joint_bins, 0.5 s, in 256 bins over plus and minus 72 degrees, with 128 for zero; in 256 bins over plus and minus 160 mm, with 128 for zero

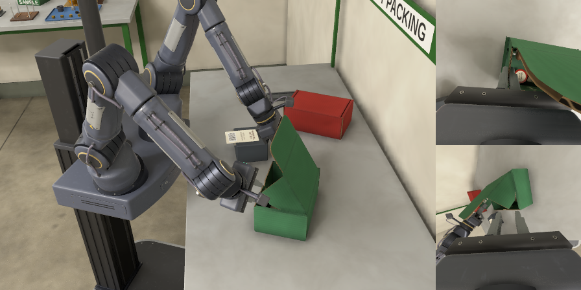R joints 2 28 -20 98 43 62 -31, 494 -200 226, 19 71 -68, -17 -66 -73, 29. L joints -39 39 -25 113 -55 15 73, 511 94 153, 49 1 -87, 7 -100 3, 2. Torso joints 550. Base. Camera 748 -1067 986, -31 77 -56, 94 33 -6

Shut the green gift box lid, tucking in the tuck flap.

148 154 138 105 153 181 168 66 128 128 128 128 128 128 128 0 128 128 128 128
